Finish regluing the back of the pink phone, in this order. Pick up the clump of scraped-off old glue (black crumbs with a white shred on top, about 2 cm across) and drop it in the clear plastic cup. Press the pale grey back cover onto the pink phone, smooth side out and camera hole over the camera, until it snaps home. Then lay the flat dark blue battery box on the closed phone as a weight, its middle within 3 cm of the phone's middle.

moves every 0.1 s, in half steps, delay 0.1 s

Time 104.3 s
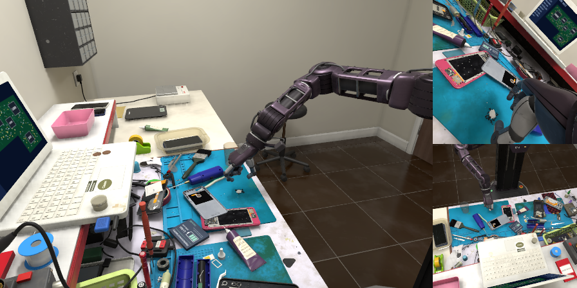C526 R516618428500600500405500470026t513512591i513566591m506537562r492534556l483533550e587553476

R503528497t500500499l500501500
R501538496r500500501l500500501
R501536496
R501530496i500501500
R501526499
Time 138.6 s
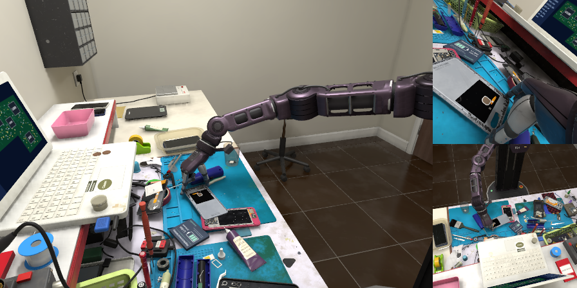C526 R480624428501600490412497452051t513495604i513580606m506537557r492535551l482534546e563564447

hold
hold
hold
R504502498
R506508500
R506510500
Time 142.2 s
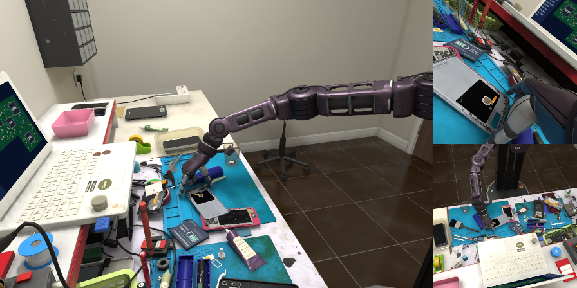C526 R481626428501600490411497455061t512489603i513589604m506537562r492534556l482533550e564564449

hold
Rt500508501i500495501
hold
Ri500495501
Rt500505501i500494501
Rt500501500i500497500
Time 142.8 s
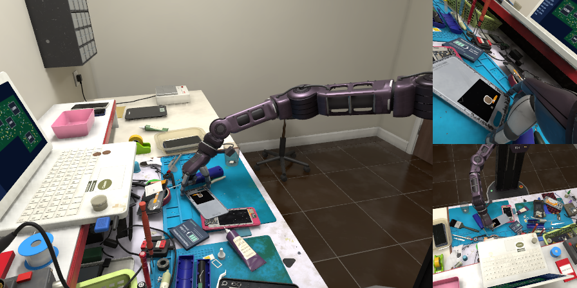C526 R481625428501600490411497455050t512497604i513583605m506537562r492534556l482533550e564564449

Ri500498500
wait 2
Rt500497500i500503500
Rt500493499i500507499
Rt500493499
Rt500496499i500503499
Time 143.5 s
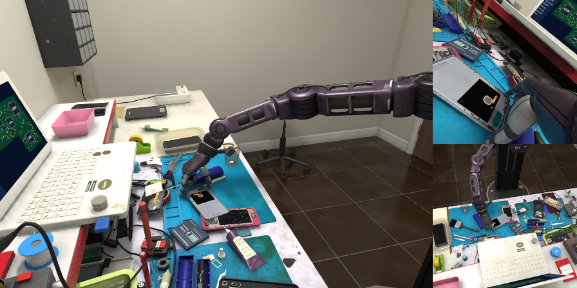C526 R481626428501600490411497455060t512490603i513589604m506537562r492534556l482533550e564564449

Rt500499500
hold
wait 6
R501500499501498501500
R501500499500496503500
R501498499499496501500
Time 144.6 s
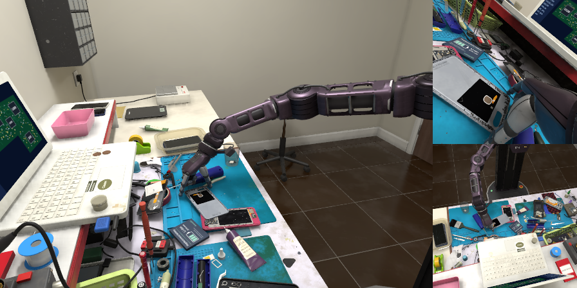C526 R481626428500600491411496454060t512490603i513589604m506537562r492534556l482533550e564565449

R503498500
hold
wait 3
Rt500504501i500492502
hold
Rt500507501i500494501
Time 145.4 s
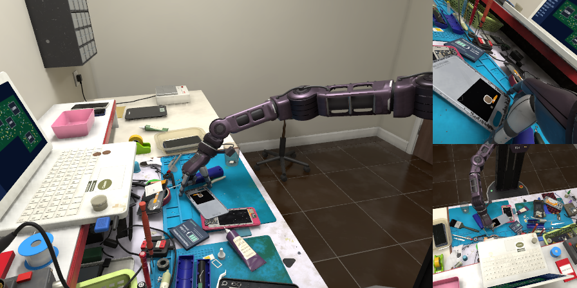C526 R481626428501599490412496453059t512491604i513587604m506537562r492534556l482533550e564565449

Rt500507502i500495501r500500499l500500499
Rt500507502i500495501m500500498r500500498l500500498
Rt500506501i500495501m500500497r500500497
Rl500500498
R501498499m500500497r500500498l500500498
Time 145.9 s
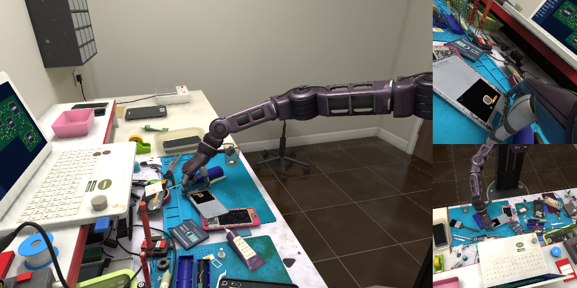C526 R481626428501600490412496453050t512495605i513580606m506537560r492534554l482533548e564565449

Rr500500498
Rm500500498l500501498
hold
hold
R503496497501500501500r499501499
R503494497
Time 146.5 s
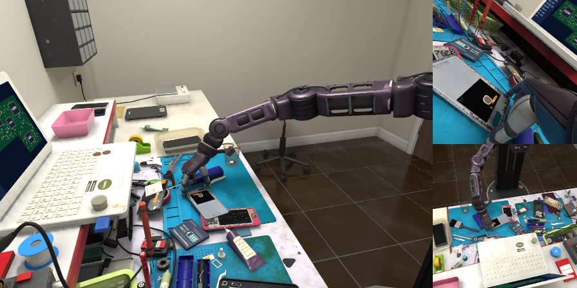C526 R481626428501600490412496453050t512496605i513580606m506537557r492534551l482534545e564565449

R504490498504500501500
R504488498506500502500
R503482497507500504500
R501478496509500505500
R502474494509500505500
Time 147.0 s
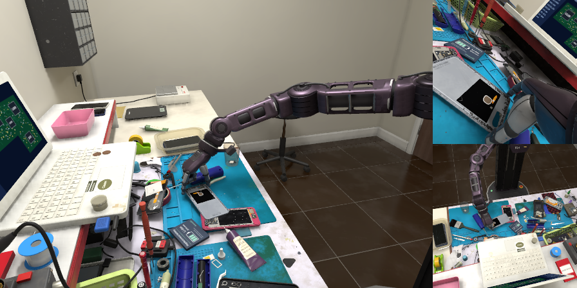C526 R481623428499600494412496453050t512496605i513580606m506537557r491534550l482534545e565562451

R504474496510502506500
R504482496
hold
hold
hold
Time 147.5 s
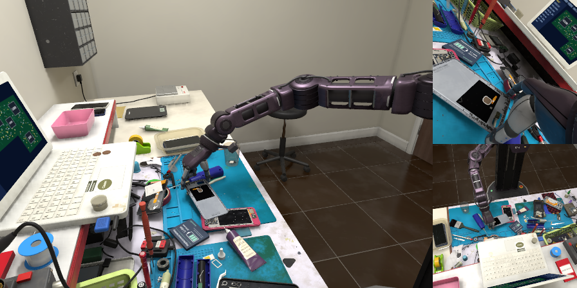C526 R481619427495600500411496454050t512496605i513580606m506537557r491534550l482534545e566558453

R503498500
hold
hold
hold
R503498500
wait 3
R505482491512500505500e502470504
R509466484522500511500e502446510
R513454479529502515500
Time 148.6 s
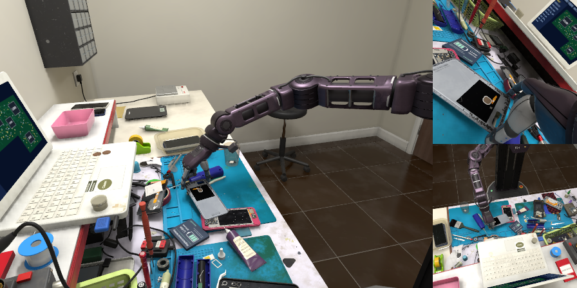C526 R481618427494600502411496454050t512496605i513580606m506537557r491534550l482534545e566556453

R514454481531502517500
R516456482531502517500e507462507
R519458485531504517500e506478508
R525456487531508514500e506478505
R531456490529514512500e504474501
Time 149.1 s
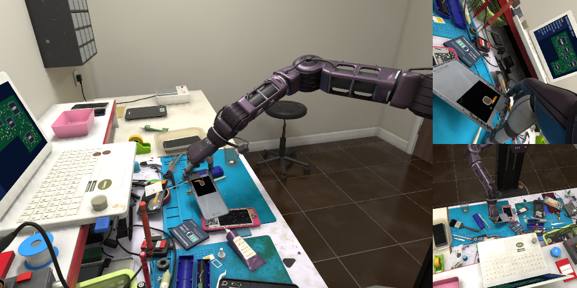C526 R485607424480593531411496455050t512496605i512580606m506537557r491534550l482534545e567543455

R539460495528520511500e503472497
R545462500527522508500e503474497
R548462503527524508500
R550464504527524508500
R553466504526524507500e496470483
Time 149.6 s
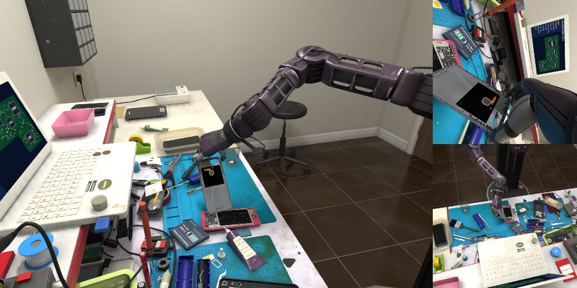C526 R495596424480581555405497470050t512496605i513580606m506537557r491534550l482534545e568537455

R550468504527524506500e493466475
R544470502523522504500e492444458
R537478501519518503500e494430447
R523484502513512501500e498446458
Re499476477
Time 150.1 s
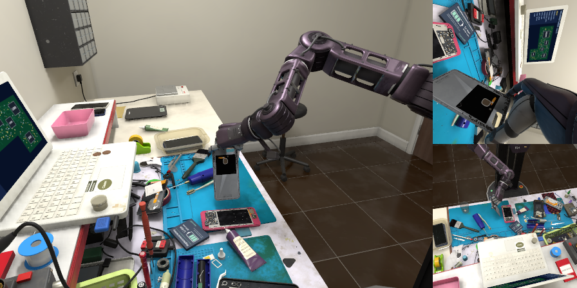C526 R505589425486569571401496485050t512496605i513580606m506537557r491534550l482534545e567526448

hold
hold
hold
hold
hold
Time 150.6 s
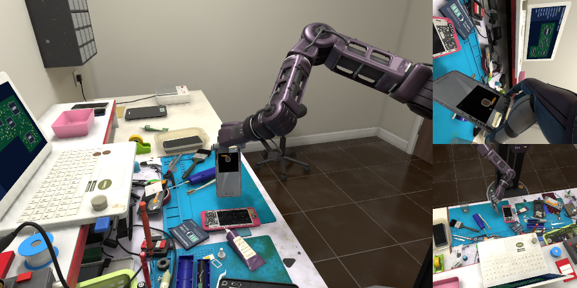C526 R506589426489567573401497488050t512496605i513580606m506537557r491534550l482534545e566523445

hold
hold
R504506487499498501500
R506512476497498500500
R506516473
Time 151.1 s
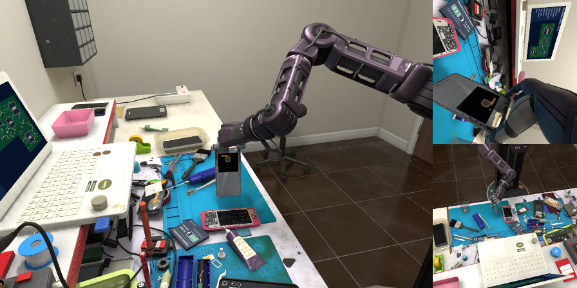C526 R506590424488567573401496487050t512496605i513580606m506537557r491534550l482534545e566524444

R506514476
R506510478e492500482
R506508481e493496481
R503504481e495494482
R503502481e496496483
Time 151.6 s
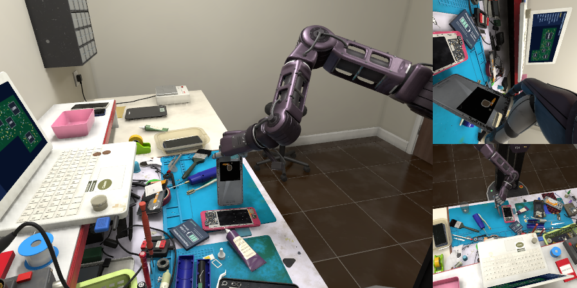C526 R507593419488568572401497487050t512496605i513580606m506537557r491534550l482534545e564524440

R505500483e498494485
R505498483e498494487
Re498496490
R502498494
hold
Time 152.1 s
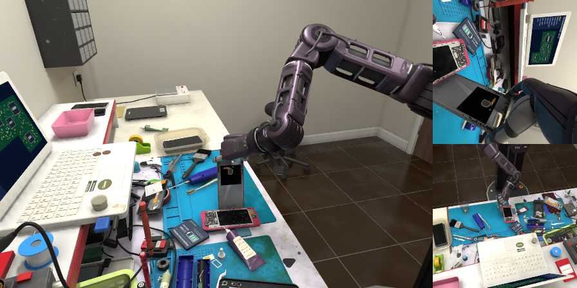C526 R507593416488568572401497487050t512496605i513580606m506537557r491534550l482534545e563523436

hold
R504496493489498498500
R502492486479498497500
R505490483474500496500
R505490480474500496500
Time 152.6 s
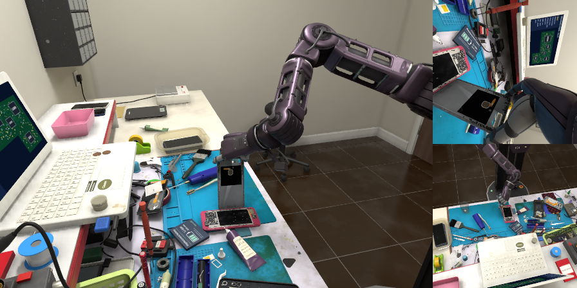C526 R507592414489575565401497487050t512496605i513580606m506537557r491534550l482534545e564523438

R505492480474498496500
R505494480474498496500
R506494478471500496500
R506496478471500496500
R505496480474498496500e508502518
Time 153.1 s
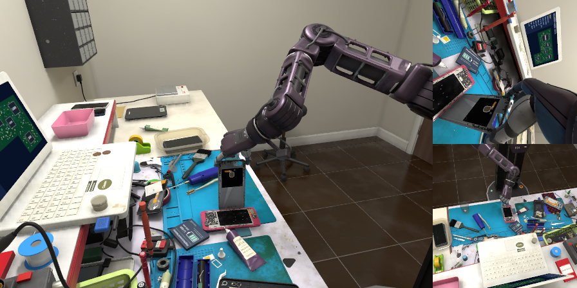C526 R508591407492589544401497487050t512496605i512580606m506537557r491534550l482534545e566524445

R505498483479498497500
R504496487486500498500
hold
hold
hold
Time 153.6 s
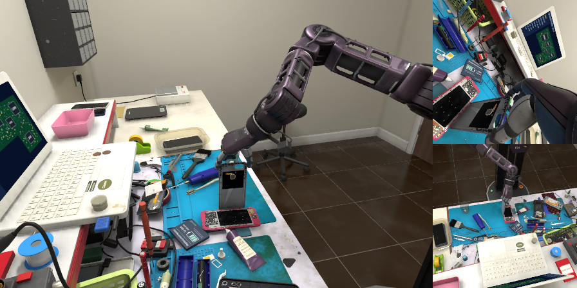C526 R509591405493594534401498487050t512496605i512580606m506537557r491534550l482534545e567524447

R504500493492498500500e502514515
R506500487483498498500e504526525
R506500484479498497500t502505501e506526527
R506500484479500497500
R505500483479500497500
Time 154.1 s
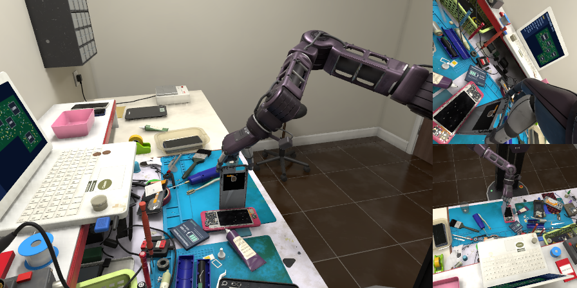C526 R510592402494597522401497486050t513496605i512580606m506537557r491534550l482534545e568528451

R505502483479500497500
R505502483477498496500t499505501
R505502483477498496500
R503502484477500498500
R505504483477500498500
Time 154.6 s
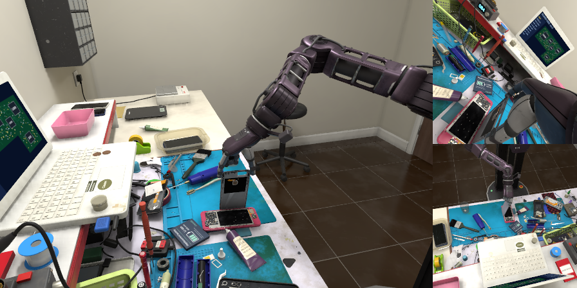C526 R510592397497600504401498486050t513496605i512580606m506537557r491534550l482534545e569531455

R503504484479498497500
R503502484480498495500
R504502490
R504500496494500500500
hold
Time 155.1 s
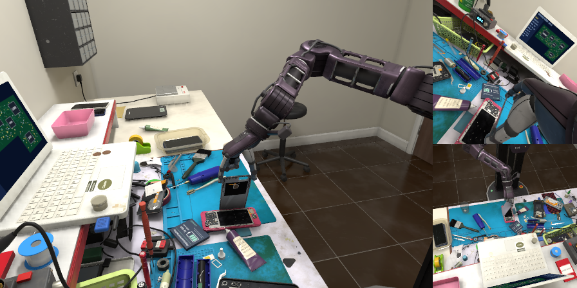C526 R511594394499599489401498485050t513496605i512580606m506537557r491534550l482534545e570534457

hold
hold
R501488501
R503476505497500500500
R505470507494500500500e513486512
R507472507494504500500
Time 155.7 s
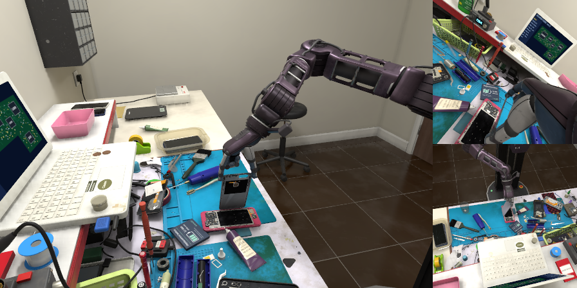C526 R511591394499599488401497485050t513496605i512580606m506537557r491534550l482534545e571534459

R509480505496516499500
R511488502499526499500
R511492499499532499500
R513494501500532500500
R514494502500534497500
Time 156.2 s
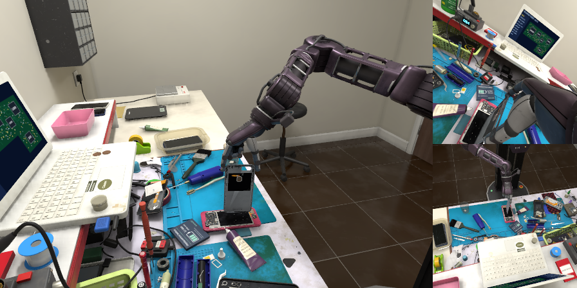C526 R513587396497599485400497501050t513496605i512580606m506537557r491534550l482534545e573532459

R513494501500534497500
R513494501500534497500
R513496501500532500500
R514496502500532500500e493484483
R516498501500532497500e491476474
